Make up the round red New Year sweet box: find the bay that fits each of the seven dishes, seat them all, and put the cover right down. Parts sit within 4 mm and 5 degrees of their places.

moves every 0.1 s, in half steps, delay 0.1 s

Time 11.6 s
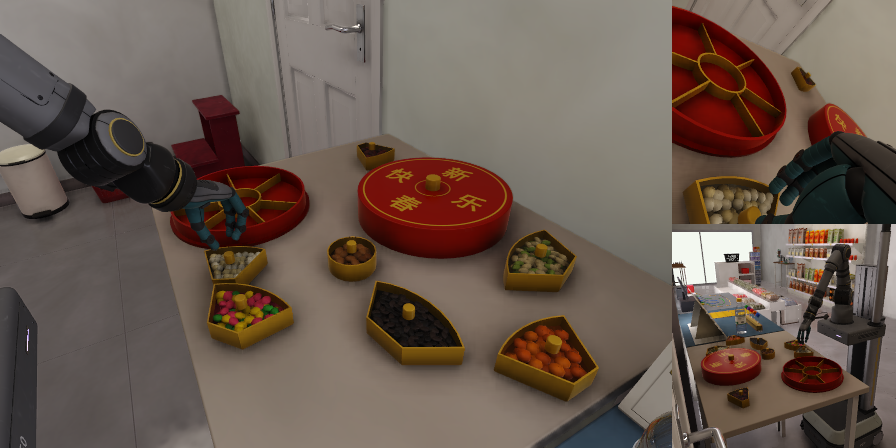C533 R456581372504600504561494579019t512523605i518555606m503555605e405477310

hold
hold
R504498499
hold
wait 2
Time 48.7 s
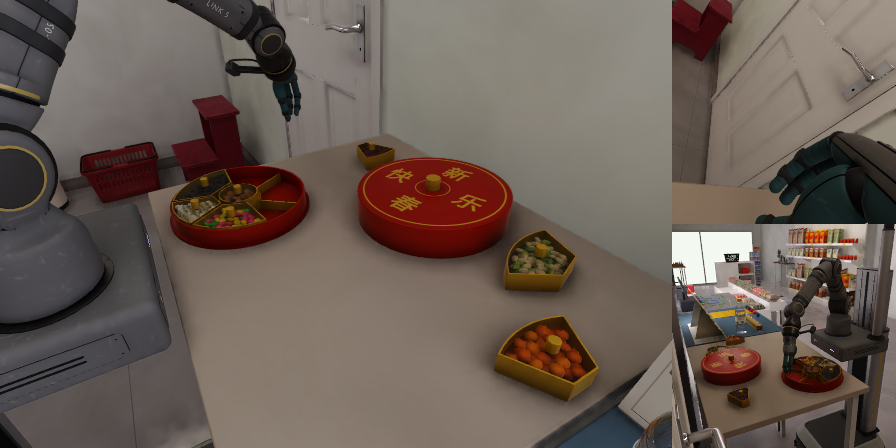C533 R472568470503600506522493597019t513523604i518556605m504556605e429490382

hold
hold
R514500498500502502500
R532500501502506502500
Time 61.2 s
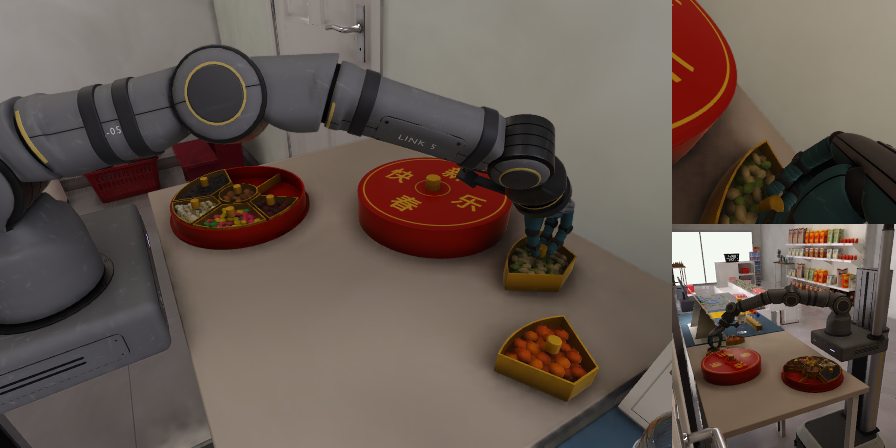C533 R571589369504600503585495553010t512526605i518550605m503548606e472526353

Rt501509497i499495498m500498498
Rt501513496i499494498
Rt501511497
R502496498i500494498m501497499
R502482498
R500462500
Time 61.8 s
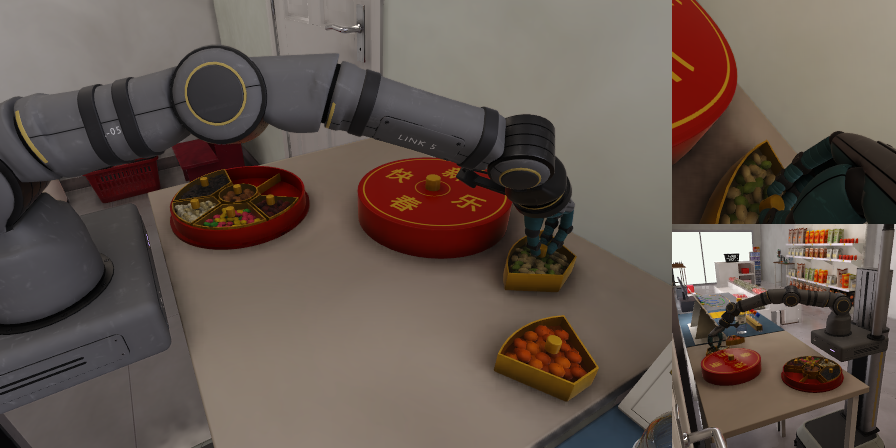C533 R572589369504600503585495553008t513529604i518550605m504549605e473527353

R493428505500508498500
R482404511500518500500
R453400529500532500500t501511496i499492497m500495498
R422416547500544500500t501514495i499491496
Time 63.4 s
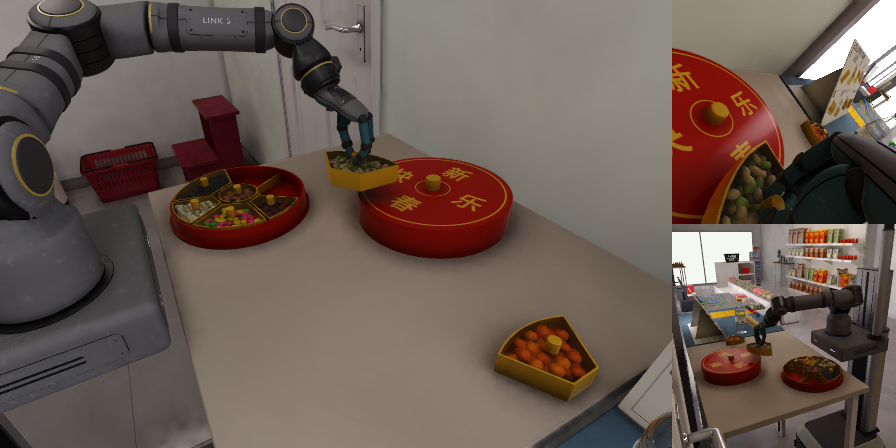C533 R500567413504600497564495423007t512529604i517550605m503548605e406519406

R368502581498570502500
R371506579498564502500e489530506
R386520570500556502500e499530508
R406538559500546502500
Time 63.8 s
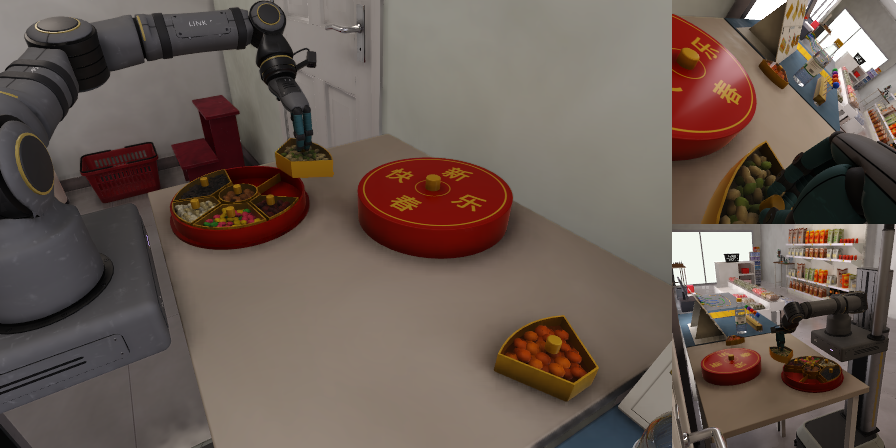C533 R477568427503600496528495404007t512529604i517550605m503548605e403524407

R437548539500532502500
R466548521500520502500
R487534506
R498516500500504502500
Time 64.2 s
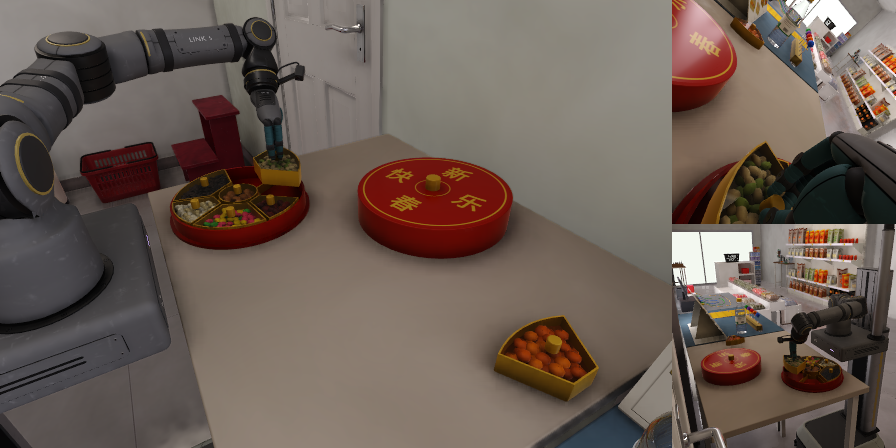C533 R469576433502600495512495401007t512529604i517550605m503548605e404528408

Rt500514495i500490496m500495498
hold
hold
hold
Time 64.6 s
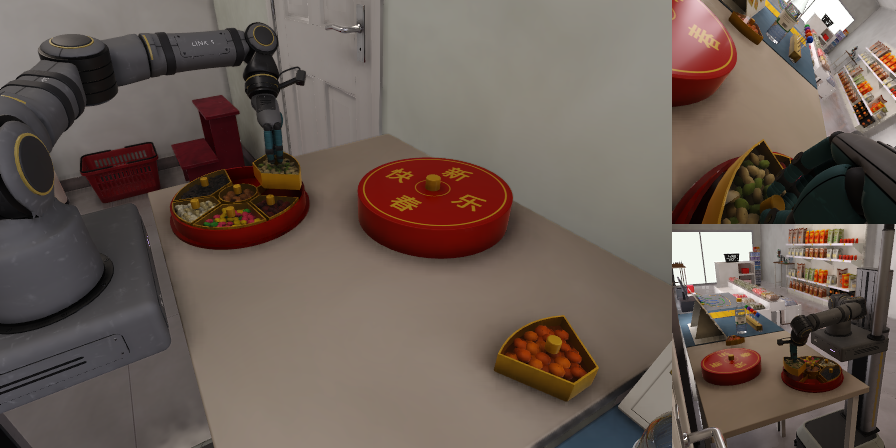C533 R469577433501600495512495401007t511529604i518549605m503548605e404529408

hold
hold
hold
R502502500500510500500
R502508500498520498500
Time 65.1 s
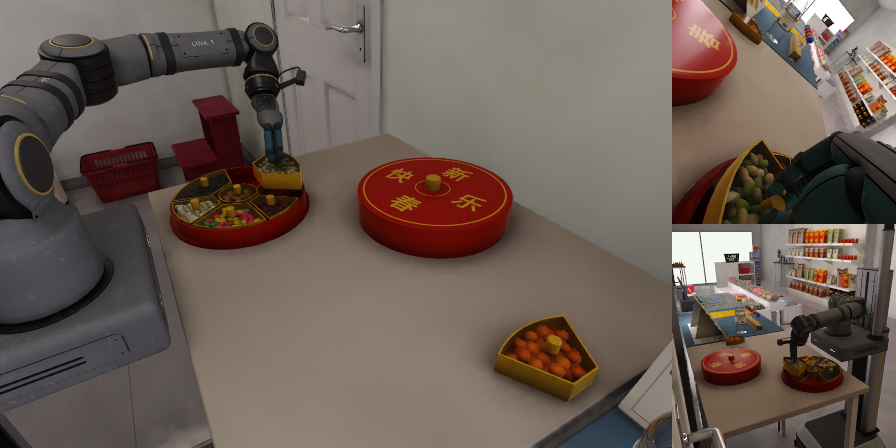C533 R469577433501600495511495401007t511529604i518549605m503548605e405529409

R502514500498518500500e524498500
R502516500
R500518500500502500500
R500518498t503514495i500491497m501495498
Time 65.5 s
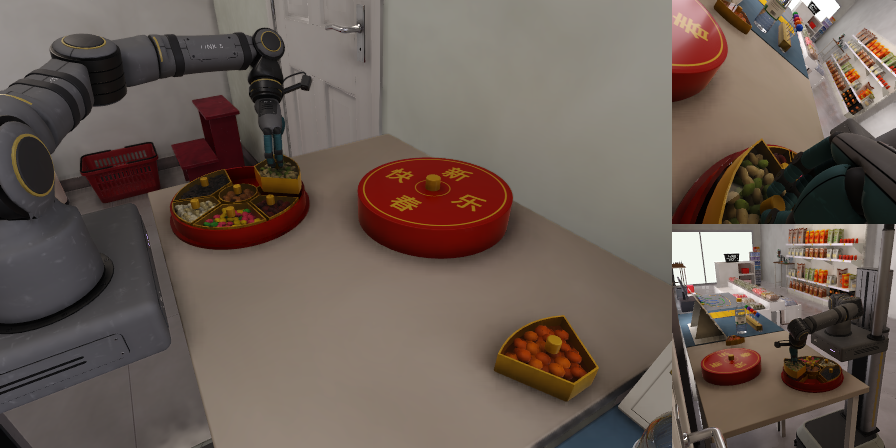C533 R469580433501600494503494400007t511529604i518549605m503548605e408529409

R502518498
R502516498
R502516500
R502516500
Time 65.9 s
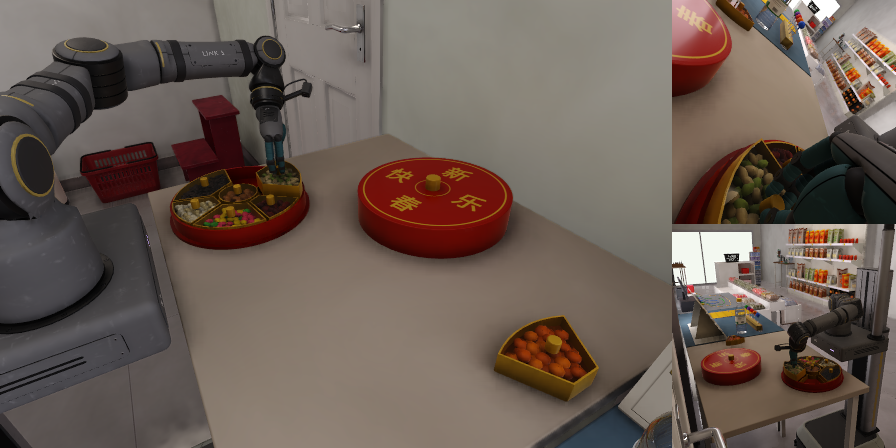C533 R469583433501600494503494400007t512529604i519549605m503548605e408530409

R502518498
R502518498t502511497i499494498m500496499
R500516498t500504499i499498499m500499499
R500514498t500499500i500501500m500501500
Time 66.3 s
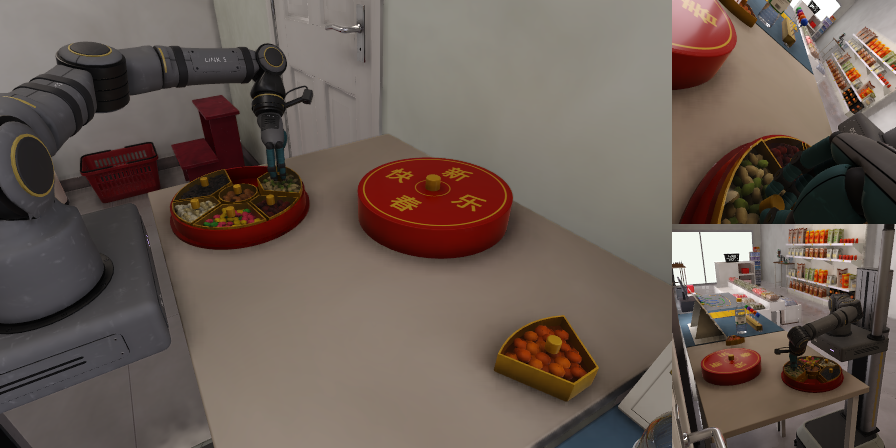C533 R469587433501600494503494400008t512529604i519550605m503549605e408532409

Rt500499500i500501500m500501500
Rt500498500i500502500m500502500
Rt500498500i500502500m500503500
Rt500497500i500503500m500503500
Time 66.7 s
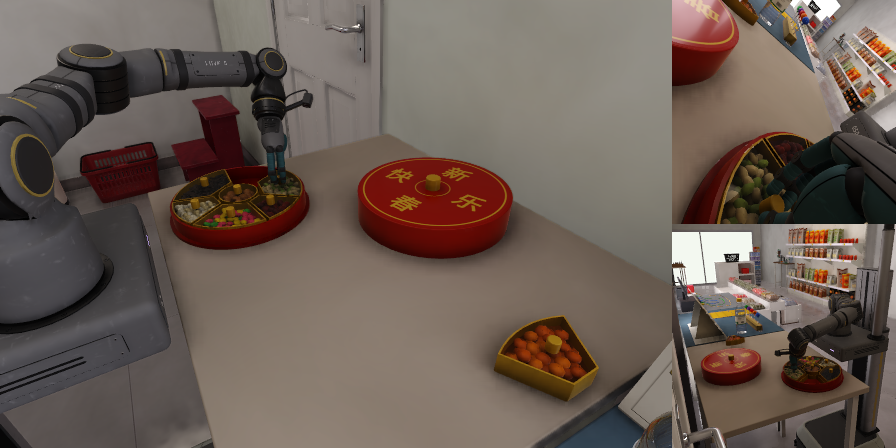C533 R469588433501600494503494400012t512526604i519552605m503551605e408532409

Rm500503500
R500496498i500502500m500503500
R502480498t501499500i499501500
R505460497i499501500
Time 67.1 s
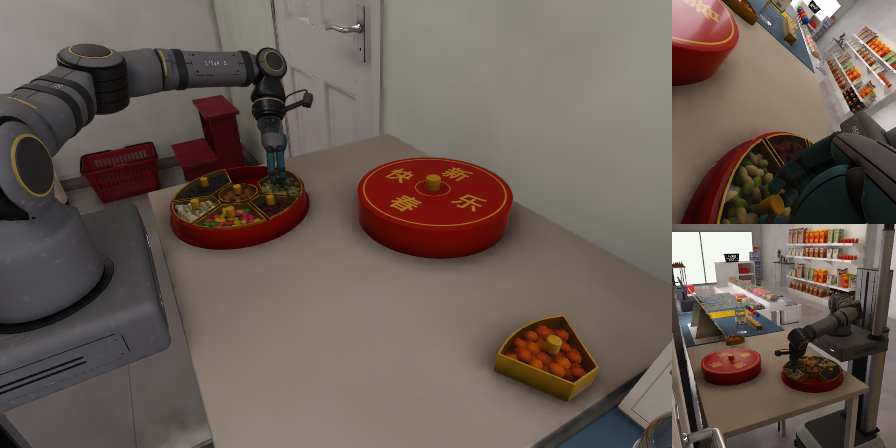C533 R469587433501600494503494400018t512524604i519554605m503555605e408532409

R515450482500496500500
R530452464500492500500
R555470433500484500500
R574484410500476500500e484482496
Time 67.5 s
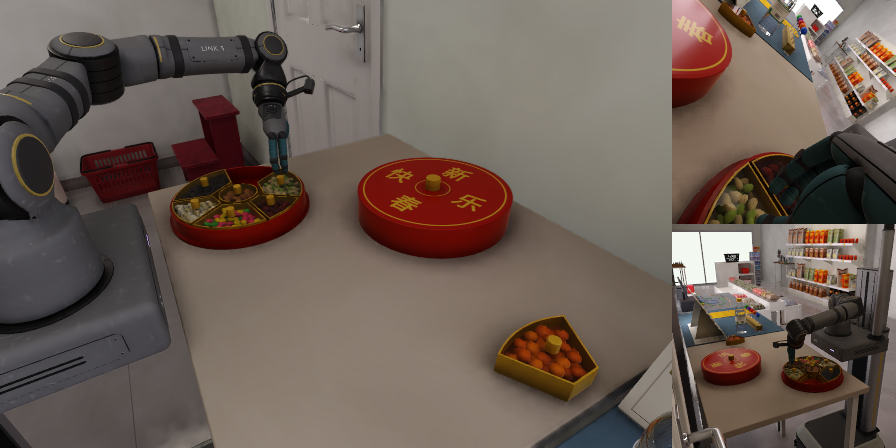C533 R474579428502600494507494400018t512524604i518555605m503555605e407527408

R587496392500470500500e490490498
R592498387500466500500
R594500385500464500500
R596500385500460500500
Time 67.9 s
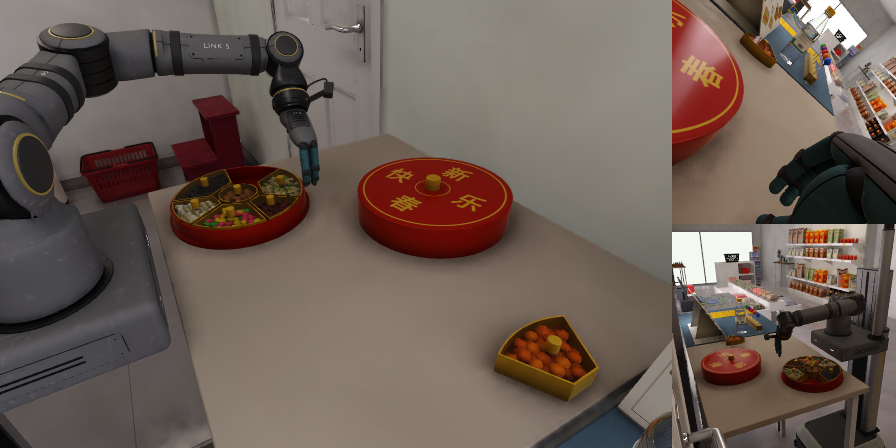C533 R490579408502600495527495404018t512524604i518555605m503555605e406524408

R596500385500458500500
R595500383500456498500
R595500383498456498500e546472489
R595500383498454498500
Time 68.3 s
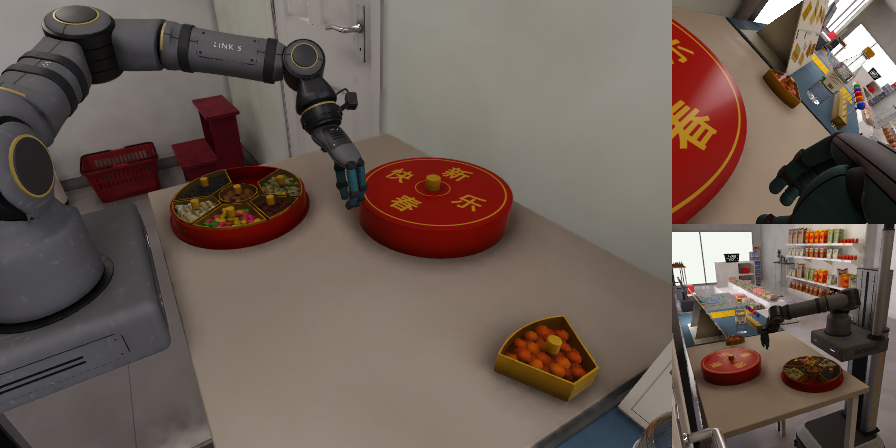C533 R507579387503600496551495414018t512524604i518555605m503555605e413518406

R596500385498454498500
R596500385500456498500
R596502385500456498500
R597500383500456498500
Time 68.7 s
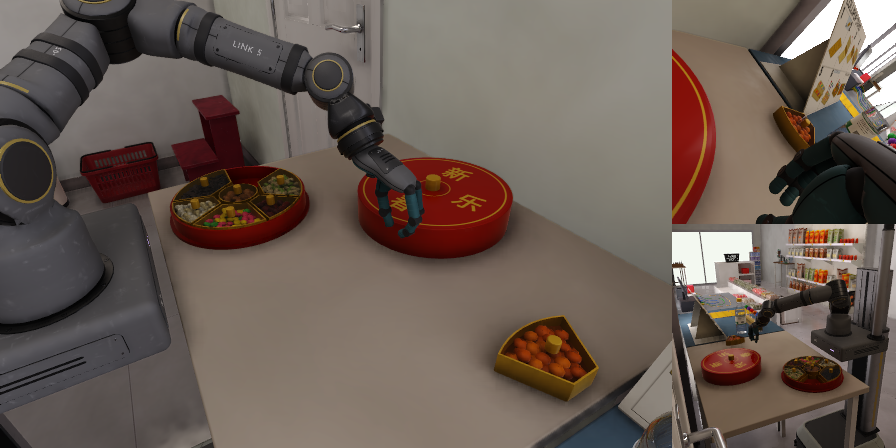C533 R524579367504600497573495432018t512524604i518555605m503555605e428509399

R597500383500458498500
R596500385500460498500
R596500385500462498500
R596498387500464498500
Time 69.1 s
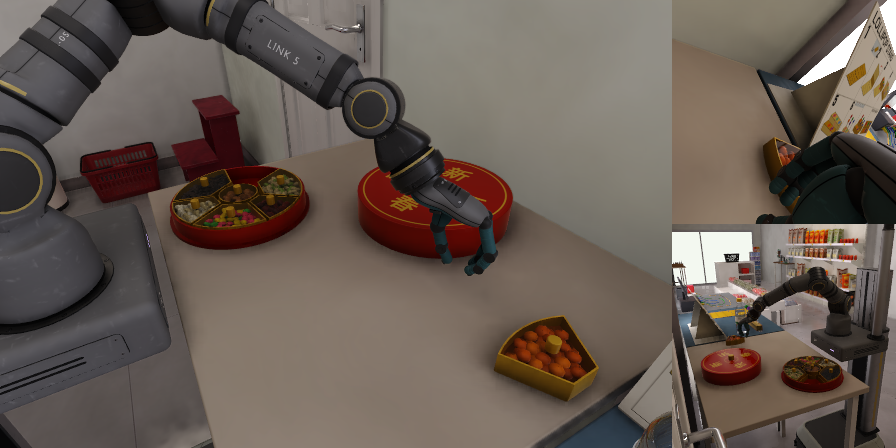C533 R541580347504600497588495452018t512524604i518555605m503555605e448500379

R589498392500470498500
R579502407502476498500
R559508430502484498500
R539514453503490496500e532524450
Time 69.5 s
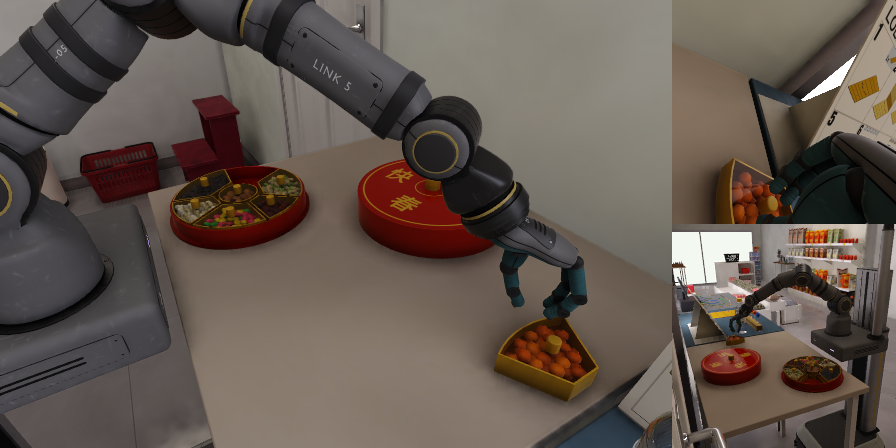C533 R555581329504600498594495467018t512524604i518555605m503555605e460501359

R520512477e518516476
R507506491500498498500
hold
R500500500
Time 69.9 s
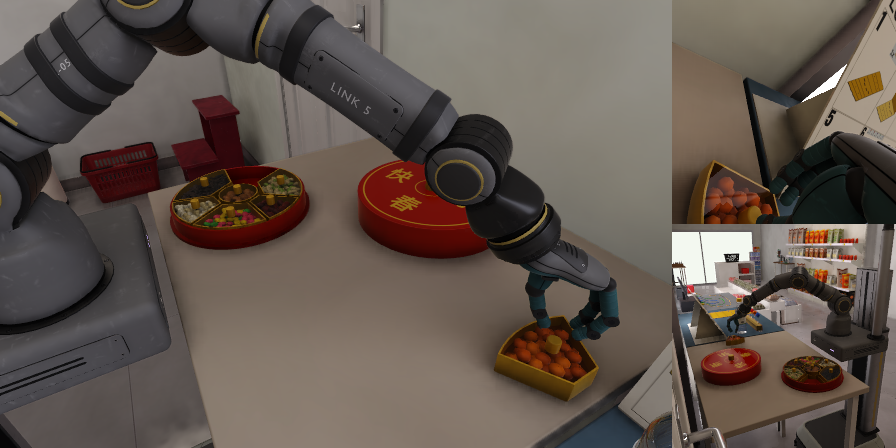C533 R558582327505600499595494469018t512524604i518555605m503555605e462503356

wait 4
R500500502
hold
hold
hold
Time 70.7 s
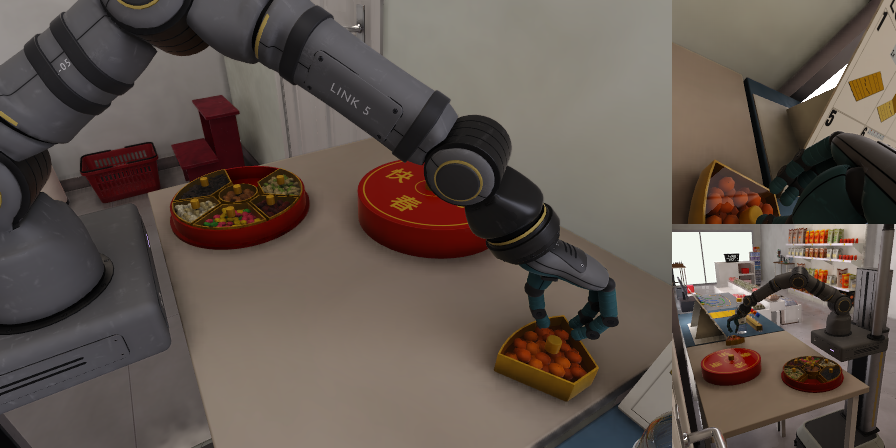C533 R558582327505600499595494469018t512524604i518555605m503555605e462503356

R500508500
R500518500
R500526500
R500528500t500502500i500498500m500497500
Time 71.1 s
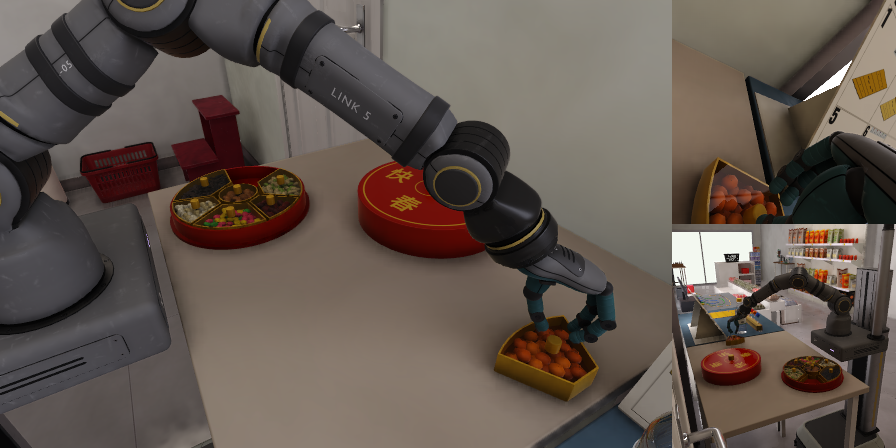C533 R558585327506600499595494469018t512524604i518555605m503555605e463504356

R500526500t500504500i500496500m500495500
R500520500500498500500m500495500
R502512500t500503500i500496500m500495500
R500506500t500503500i500496500m500495500
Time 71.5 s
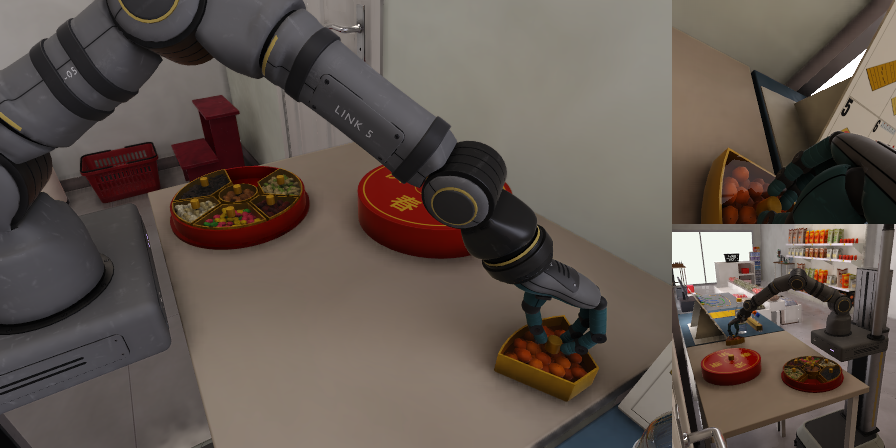C533 R558589327505600499595494470011t513527604i518551605m503550605e464506355

Rt500498500i500499500m500495500
Rt500503499i500498499m500499499
Rt501510497i499495498m501498498
Rt502516495i499492497m501497498
Ri499492497m500496498
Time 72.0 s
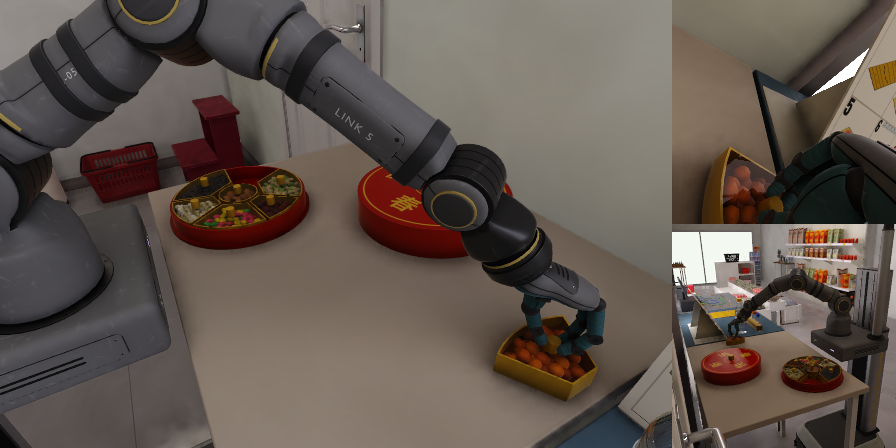C533 R557589327505600499595494470008t513528604i517550605m504548605e464506354

R500498500t501515495i500491497m500495498
R502484500t501514495
R500466502
R492438511500502500500
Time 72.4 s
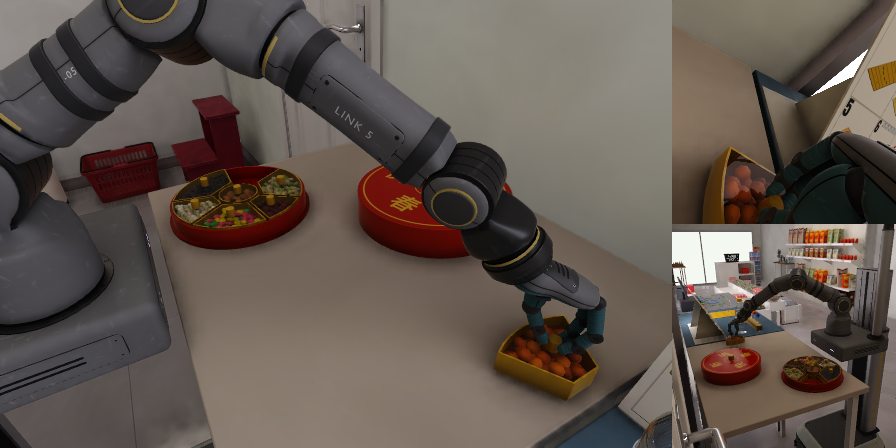C533 R558587327505600499595495470007t513529604i518549605m503548605e464505355

R476420525500506500500
R451424555500508500500
R429442582500510500500
R412466600500512502500
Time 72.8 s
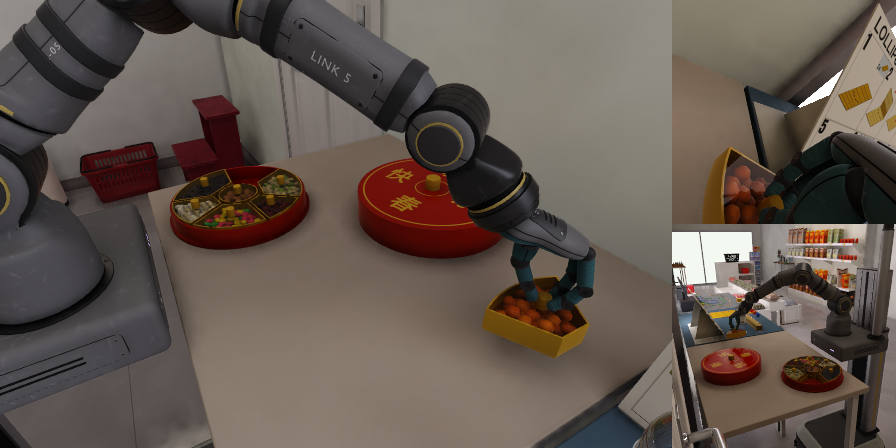C533 R550574335506600499594494466007t513529604i518549605m503548605e454496364

R407484605500514502500
R405496607500514502500
R405500609498514502500
R403500609498516502500e392520597
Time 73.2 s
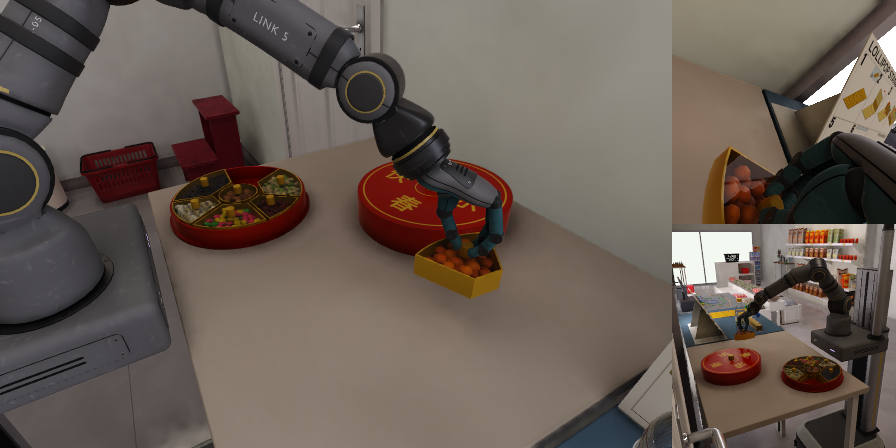C533 R533572355505600498591495458007t513529604i518549605m503548605e437493380

R403498609498516500500e387532592
R405498609500516500500e384542582
R405498609500516500500e385546565
R405500609500518502500
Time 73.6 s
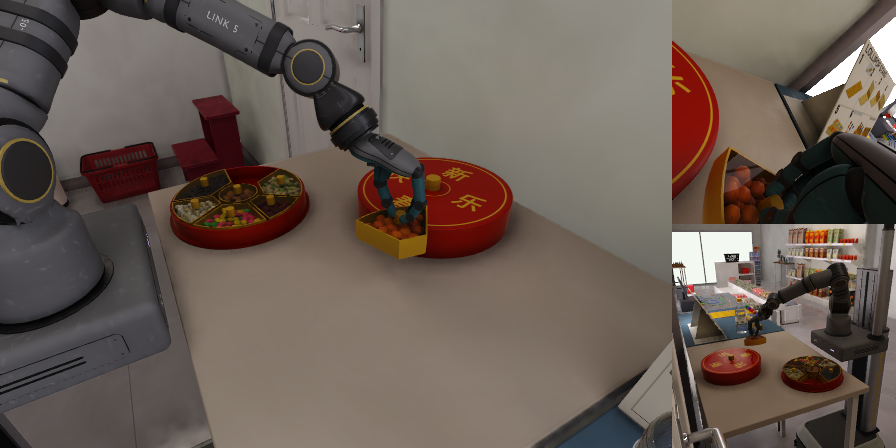C533 R516572374505600498586494449007t513529604i518550605m503548605e416499395

R405500607500518502500
R405500607500518502500
R405500609500518502500
R405500609500518500500
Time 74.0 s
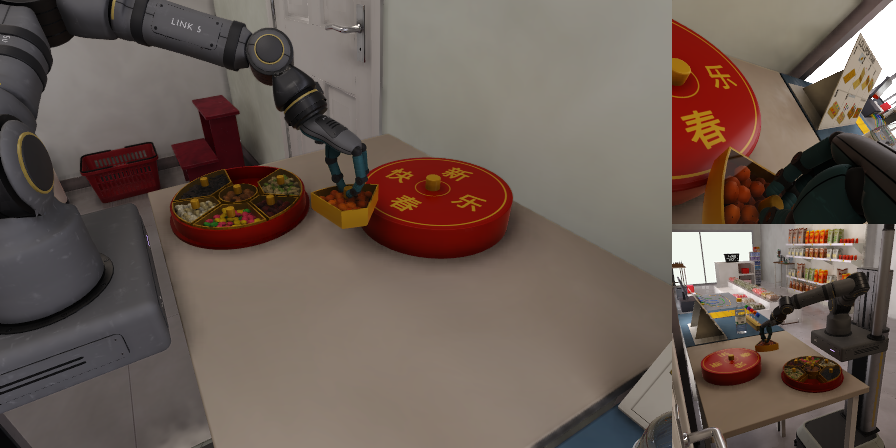C533 R498572394504600497580495440007t513529604i518550605m503548605e398508400

R405500609500516500500
R405500607500516502500
R405500607500516502500e453540501
R405500609500516502500e465540503
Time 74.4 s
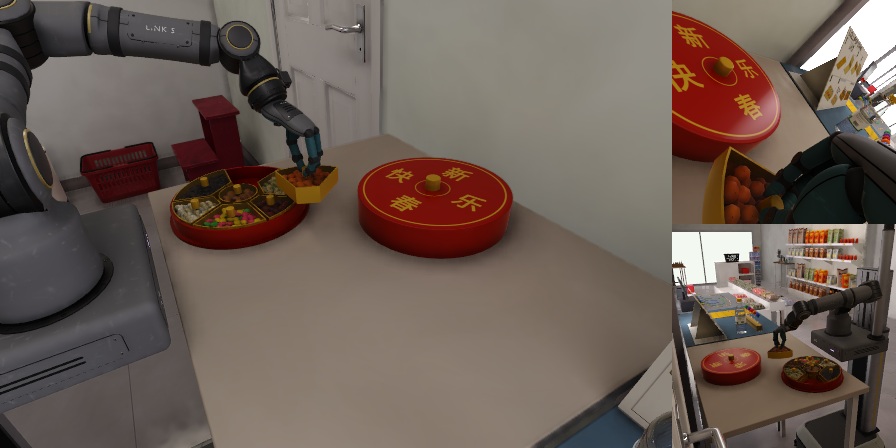C533 R481572413504600497573495432007t513529604i518550605m503548605e386515400

R405500609500514502500
R405500609500514502500
R407502607500512502500
R412508598500510502500
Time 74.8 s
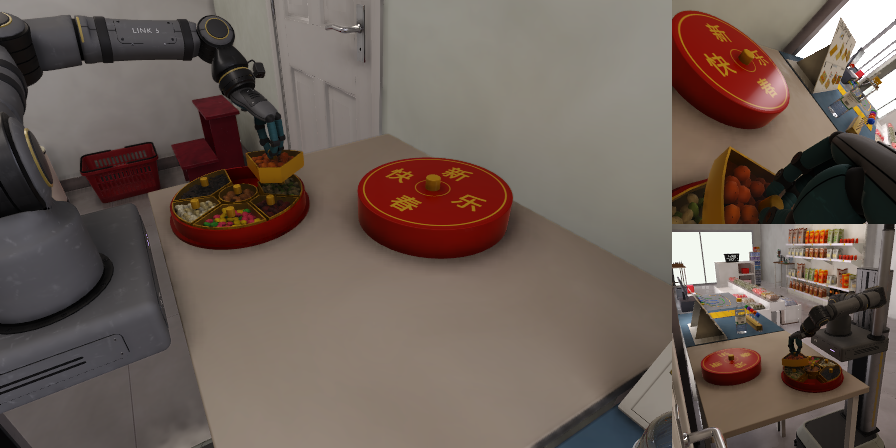C533 R463572433504600496567495426007t513529604i518550605m503548605e383520401

R424514586500508502500
R446522563500506502500
R468526540
R485520518
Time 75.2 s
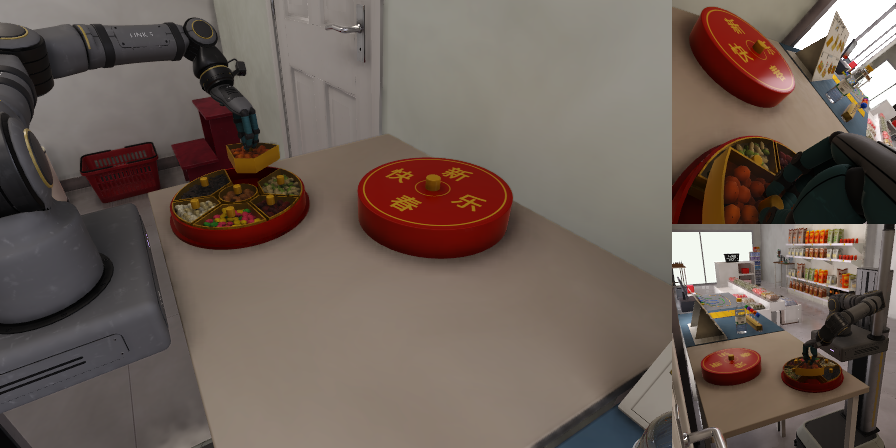C533 R452575446503600495564494423007t513529604i518550605m503548605e385524403

R495510505500502500500
hold
hold
hold
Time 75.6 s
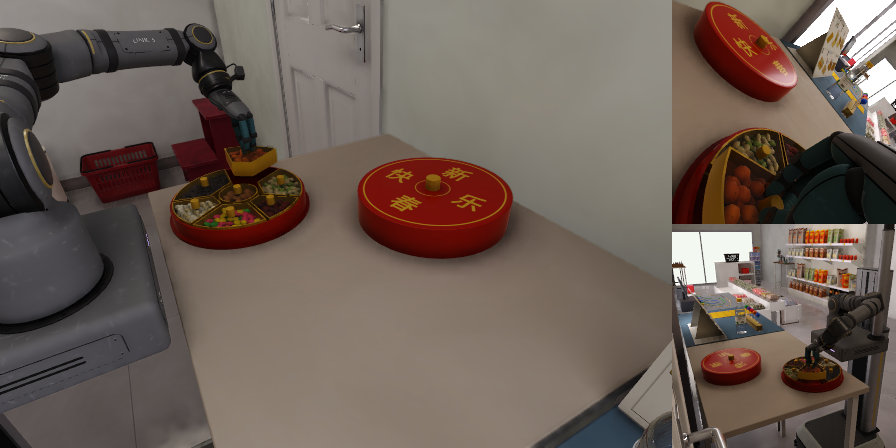C533 R451577447503600495563494422007t513529604i518550605m503548605e385525404

hold
hold
R503498496
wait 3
R500506498500498498500
R496514497499498496500
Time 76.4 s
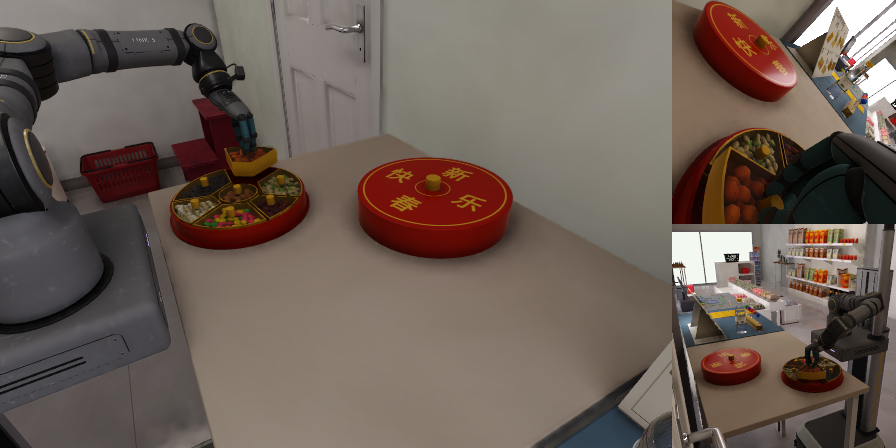C533 R451576446503600495563494422007t513529604i518550605m503548605e385525403

R496522497
R498526498e494520501
R502524500
R502520502t502513496i499490496m501494497
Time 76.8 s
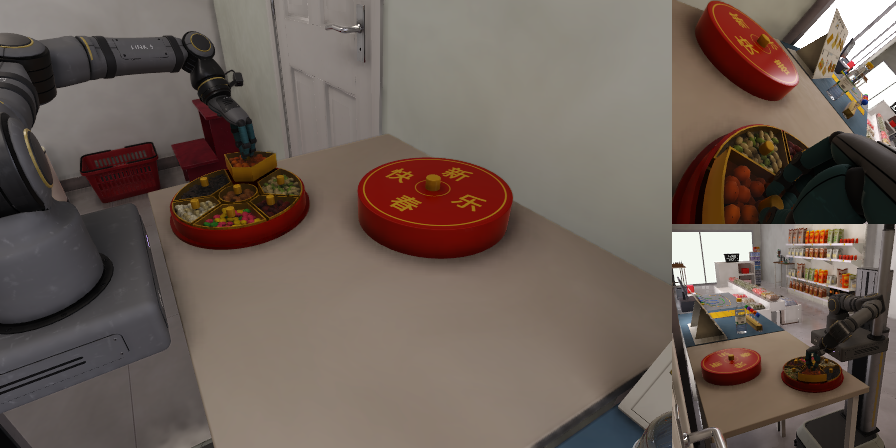C533 R450581446505600495563492423007t513529604i518550605m503548605e384528403

R502518502
R502518500
R502516498
R502516498t501511496i499493497m500496498
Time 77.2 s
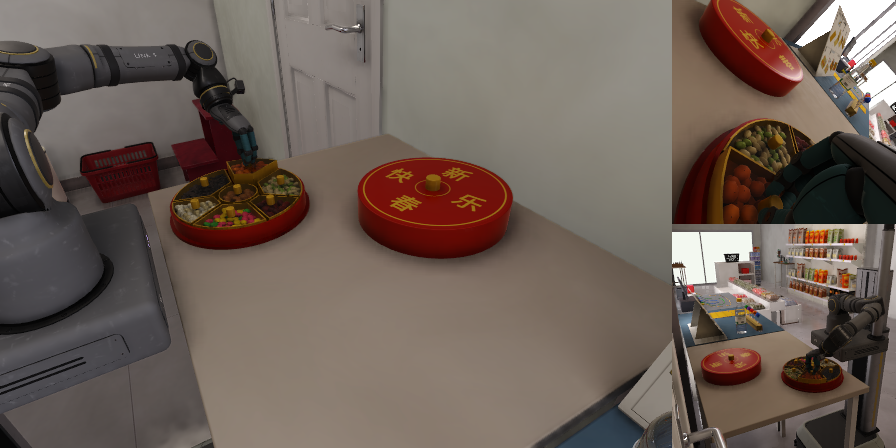C533 R450584447505600495563492423007t513529604i518549605m504548605e384530404

R500516498t500504499i500498499m500499499
R500516498t500499500i500501500m500501500
Rt500499500i500501500m500501500
Rt500498500i500502500m500502500
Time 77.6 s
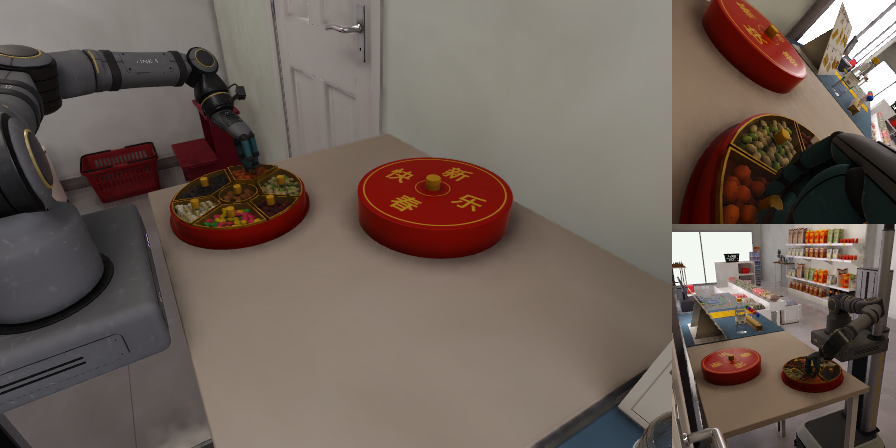C533 R450587446505600495563492423010t513527604i519551605m504549605e384531404

Rt500498500i500502500m500502500
Rt500496500i500503500m500504500
Rt500498500m500504500
R502496498t500498500m500504500
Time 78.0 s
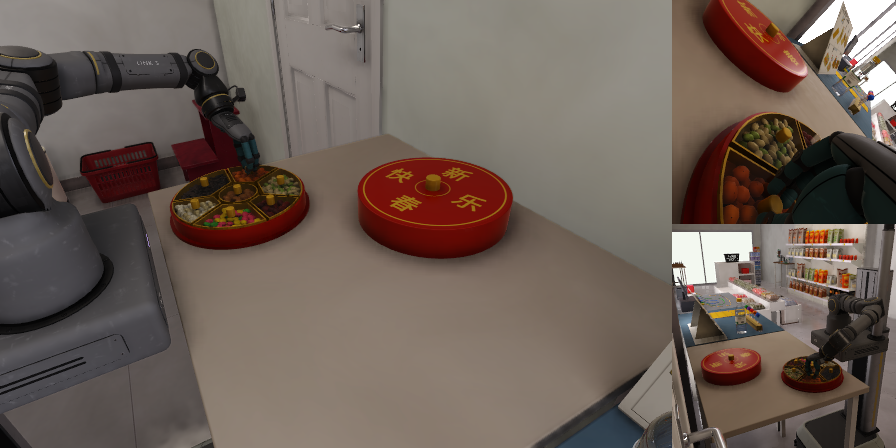C533 R450587446505600495563493423017t513524604i519554605m504553605e384531404

R502480498t500494500i499507500m500508500
R504462499t500493500i499507500
R513442496
R528434488500498500500i500503500
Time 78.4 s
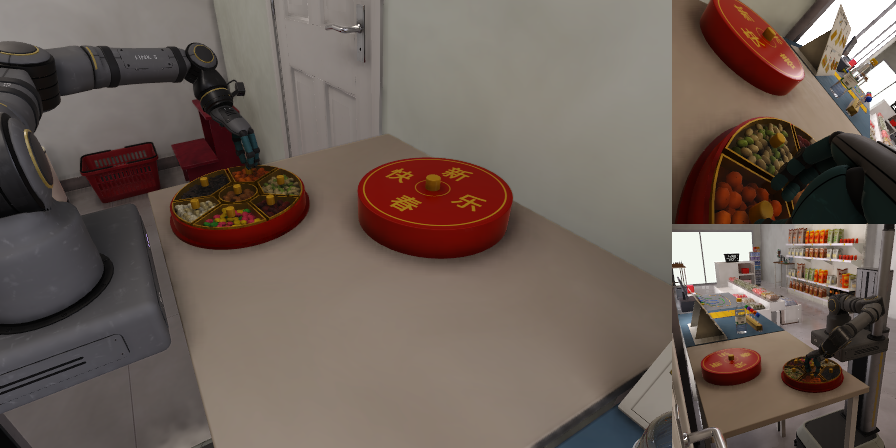C533 R451582446505600495563493423029t513518604i518560605m504561605e384528404

R564442475500496500500m500501500
R601460461500494500500e531482507
R629478453502492500500e547490513
R637490448502490500500e554494514
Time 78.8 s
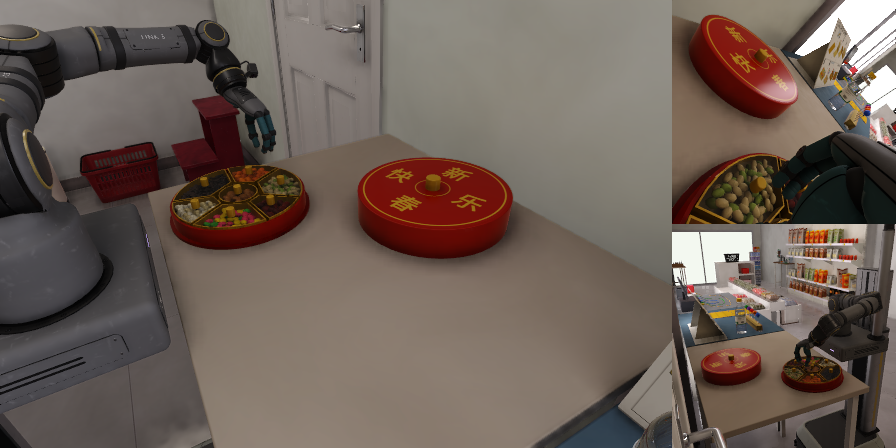C533 R466574441505600495566493425032t513517604i518562605m504561605e390524405

R637498448502490500500
R639500448500490500500
R639500448500488500500
R639500448500488500500
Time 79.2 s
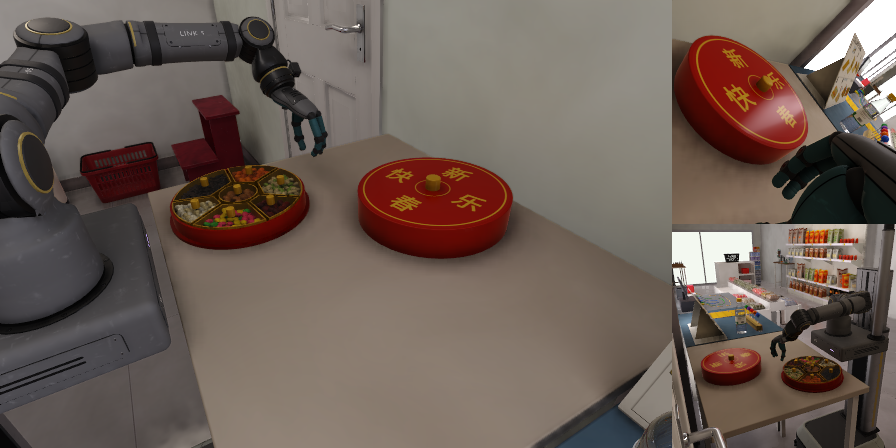C533 R491573432504600496571494429032t513517604i518562605m504562605e403523407

R638500446502488500500
R638500446502488500500
R639500448502490500500
R637502450500490500500
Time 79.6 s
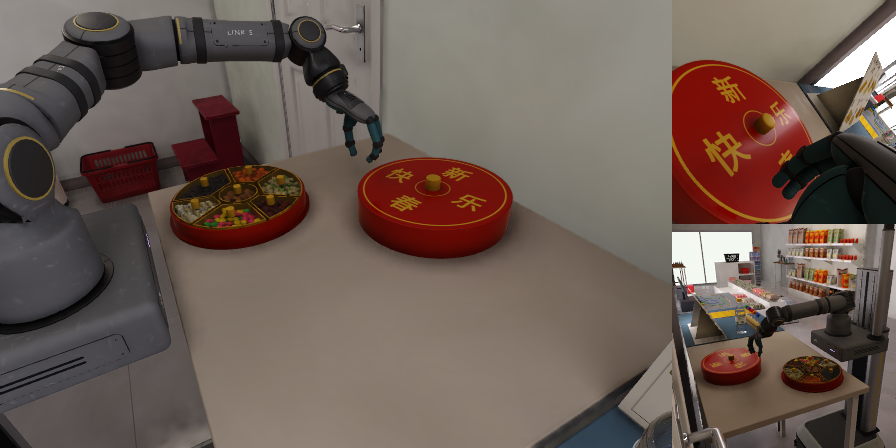C533 R516573422504600496575495435032t513517604i518562605m504562605e422522406

R629504453500492500500
R614506457502492498500
R586510467
R558512478
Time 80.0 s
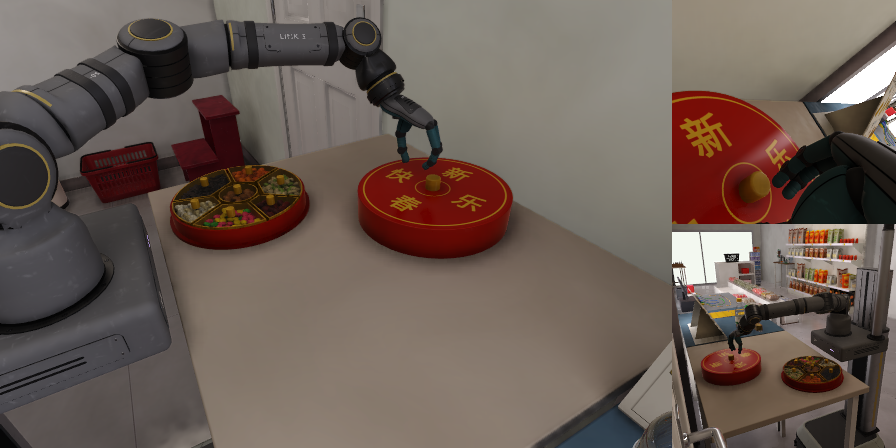C533 R537574414504600497578495438032t513517604i518562605m504562605e440526400

R530508490
R513504496
hold
hold
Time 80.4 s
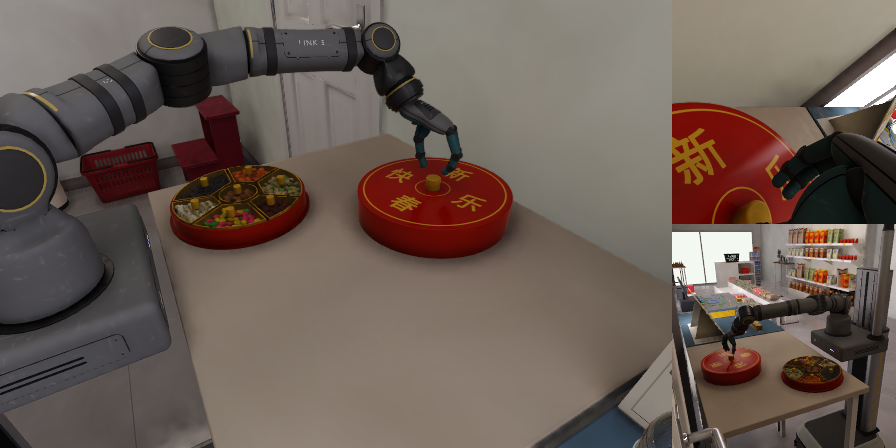C533 R541576413505600497578495438032t513517604i518562605m504562605e444527398

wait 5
R498508498
R496520497e495512507
R496528497500498502500e495518507
R498528498t500503500i500498500m500497500
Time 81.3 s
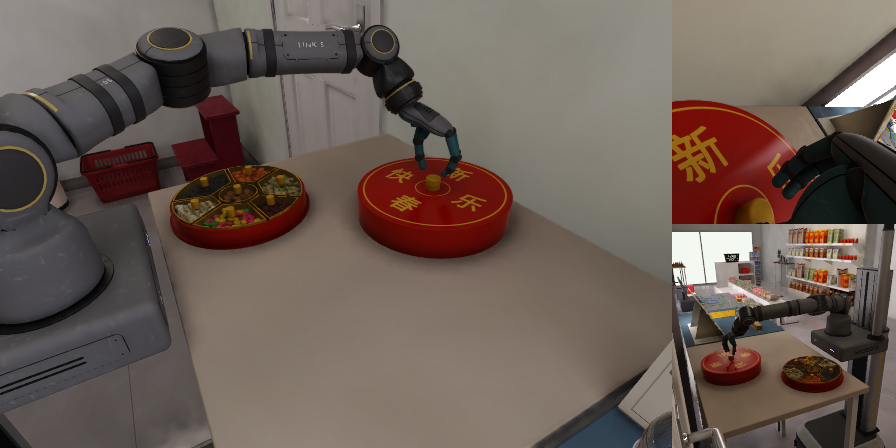C533 R541578413505600497578495438032t513517604i518562605m504562605e444529399

R500526498t500505500i500496500m500495500
R500522500
R500514498t500504500i500496500m500495500
Rt500504500i500496500m500495500
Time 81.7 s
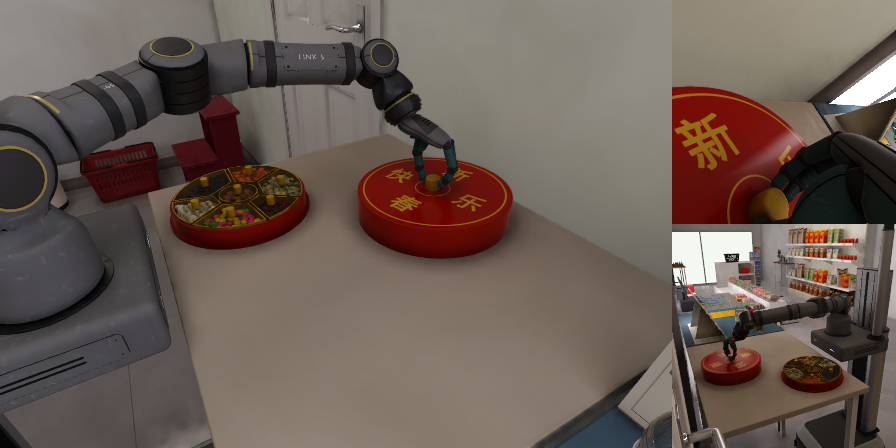C533 R540583413504600497579495439023t513521604i518558605m504557605e443531399

Ri500496500m499500500
Rt500504499i500498499m500499499
Rt501514496i499492498m500496498
Rt502522492i499487496m500492497
Rt501517494i499490497m500494498
R500498498t501517495i499489497m500493498
R500486498m501493498
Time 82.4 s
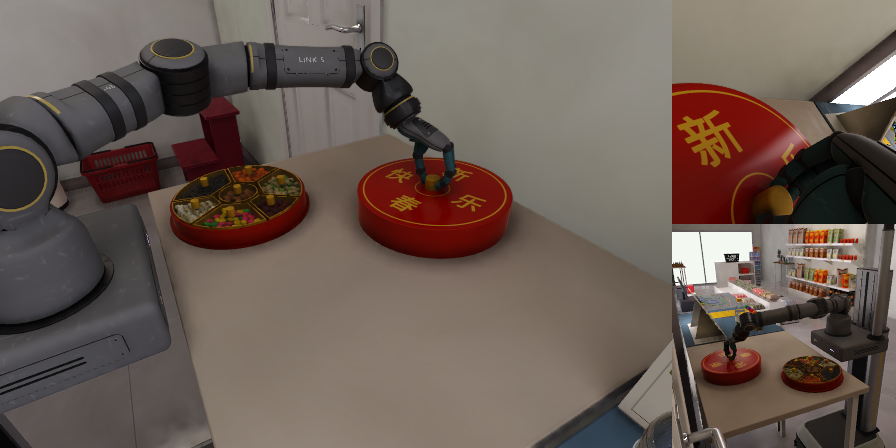C533 R540583413504600497579495439018t513525604i518556605m503555605e443531399

R500470500
R492442501500502500500t502519493i500488496
R475422502500504500500t502521492i500486495m500492497
R445418506500508498500t502524491i500485495m500491497
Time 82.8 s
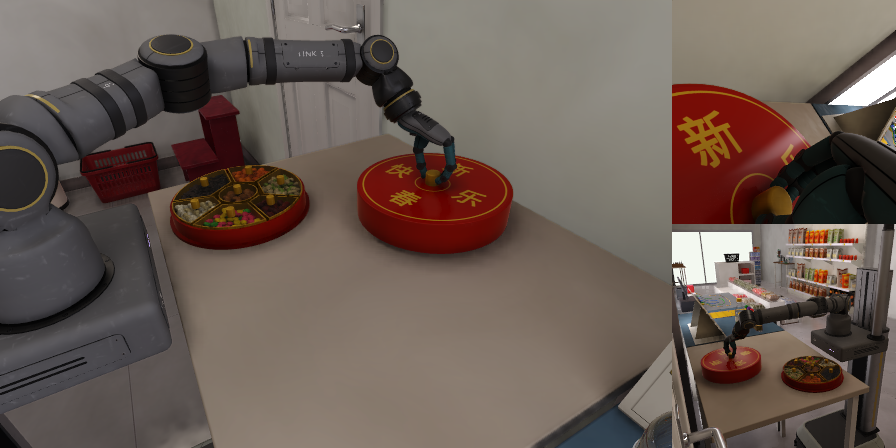C533 R540577413504600497579495438018t513524604i518555605m503555605e442527399

R414432509498510500500t503525490i499484494m500491496
R391456514500512500500m501491496
R381476514500512500500
R377490514500514500500e387486523
